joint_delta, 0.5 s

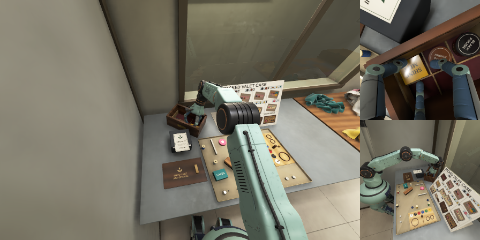R joints -10 58 48 16 84 -4, 565 184 46, -34 24 -91, 93 21 -29, 59, tips 0 -39 146, 28 16 145, -36 21 147. Torso joints 268. Base. Camera 52 217 665, 66 6 -75, 9 -100 0

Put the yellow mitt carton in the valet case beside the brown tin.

R514443550538468611503t500495501i500500500m501500500 B500500500
